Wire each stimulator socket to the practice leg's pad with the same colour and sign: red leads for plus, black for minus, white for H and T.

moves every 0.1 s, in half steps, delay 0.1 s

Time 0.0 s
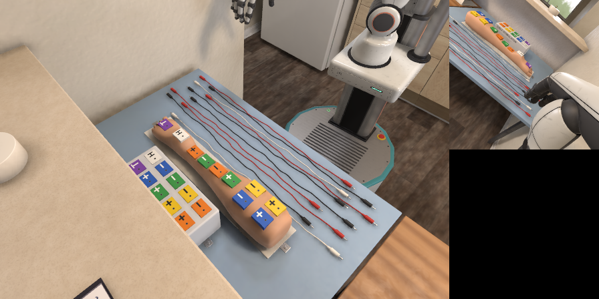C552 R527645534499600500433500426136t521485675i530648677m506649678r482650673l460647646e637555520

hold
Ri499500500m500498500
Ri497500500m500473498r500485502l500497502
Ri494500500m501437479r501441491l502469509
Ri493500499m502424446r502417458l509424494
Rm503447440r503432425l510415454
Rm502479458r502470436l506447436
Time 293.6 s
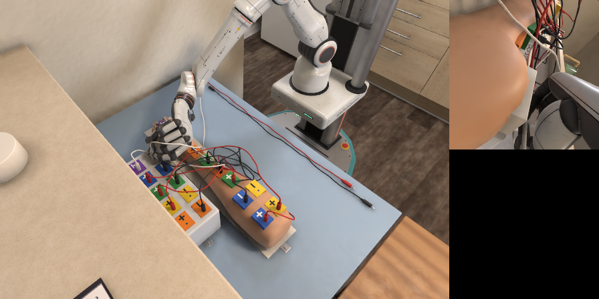C552 R437678385422516439560491421000t523553655i526578658m509564588r486562579l468560572e537599486

R502506501t504520489i504481488
R501508503t504520489i502480487
R501508503
hold
hold
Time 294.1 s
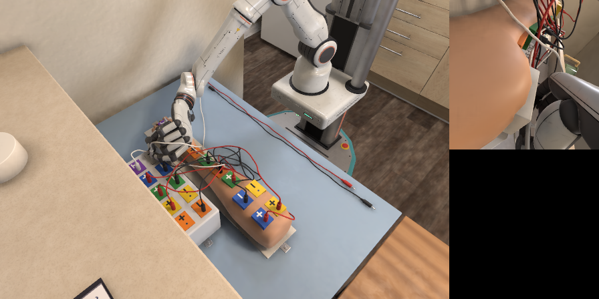C552 R437678386422516439560491421000t522554655i527579658m509564589r486562579l468560572e536599486

hold
hold
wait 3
R503504502
R503506502
R502512501
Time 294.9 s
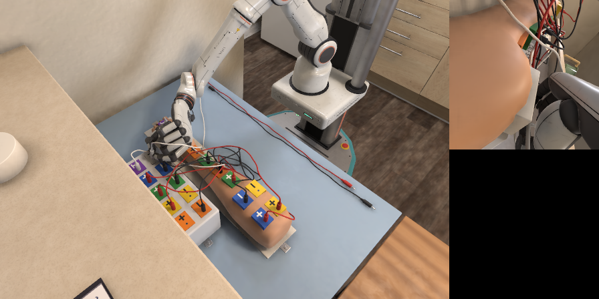C552 R437678386422516439560491421000t522554655i528578658m509564589r486562579l468560572e536600486

R502516501
R502516501501500498500
hold
R502514501
hold
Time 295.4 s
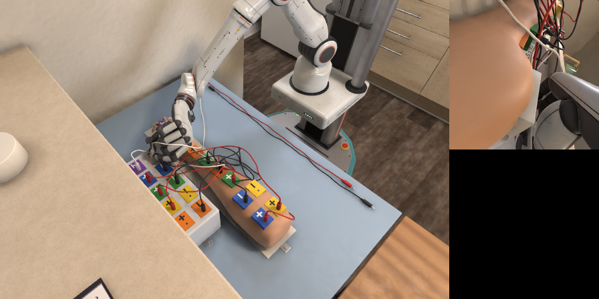C552 R437679386422515439560490421000t521554655i527578658m509564589r486562579l468560572e536600486

hold
hold
hold
hold
hold
hold
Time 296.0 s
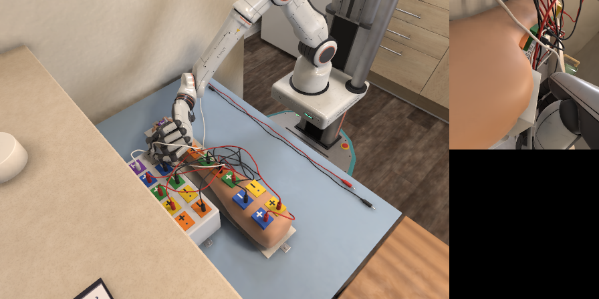C552 R437679386422515439560490421000t521554655i527579658m509564589r486562579l468560572e536600486

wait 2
R502504501
R502496501
R500488500
R502478501
R502454501t504517491i502483490m500500499
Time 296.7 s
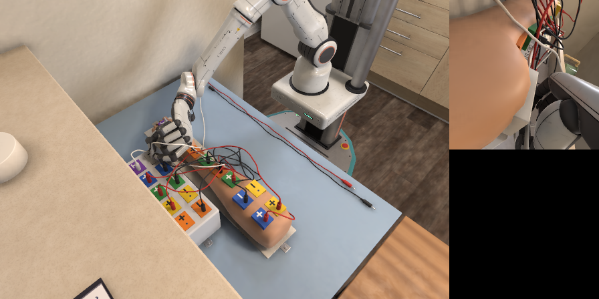C552 R437678386422516439560490420000t522554655i528578658m509564589r486562579l468560572e537599486

R503432502t504512494i501488493m500500498r500500498l500500499
R502418501t503511495i501489494m500500499r500500499
R502426501t503510495i502490494l501500500
R501454503m500500501
Rt503511494i502489494r500500501
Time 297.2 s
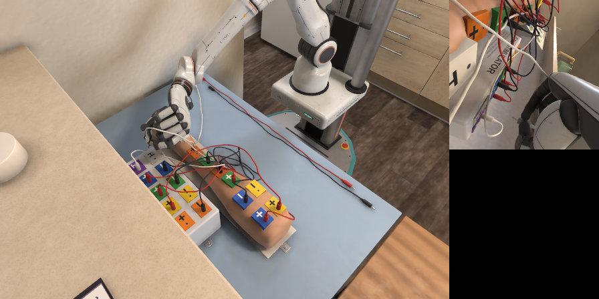C552 R437662385422516439560490420000t522554655i526578658m509564588r486562578l468560571e544594489

hold
R502498501t503511495
hold
hold
hold
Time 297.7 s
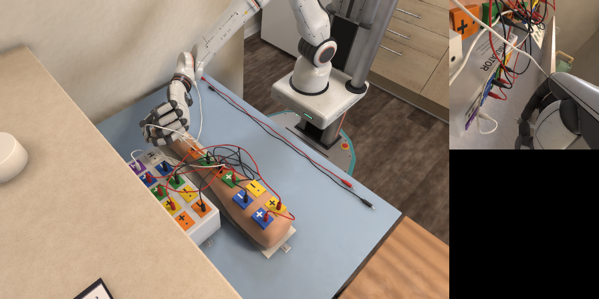C552 R437660386422516439560490420000t522553655i526578658m509564588r486562579l469560572e545593490

hold
hold
hold
hold
R502502501
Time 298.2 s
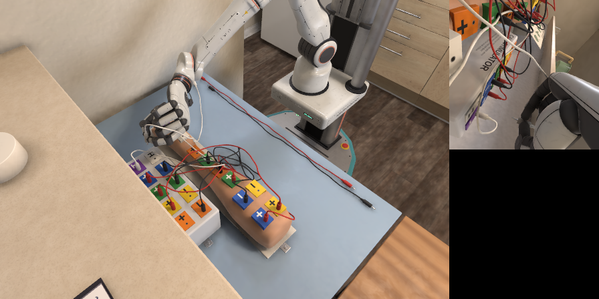C552 R437660386422516439560490420000t522553655i526578658m509564588r486562579l469560572e545593490

R502522501505500496500
R502542501509500492500
R502550501509500492500
R503552502508500491500
R503550502506500494500
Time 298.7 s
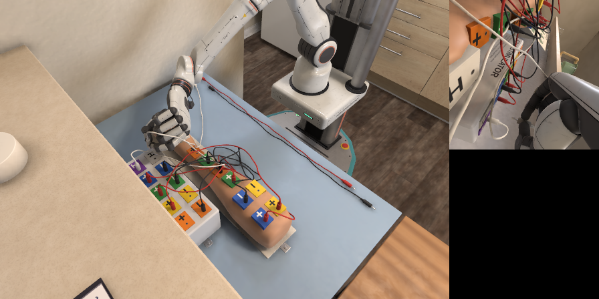C552 R437668385423523440559492420000t522553655i526578658m509564588r486562579l469560572e543595489

R502544501
R502530501
R502514501
R501506503
R501506503
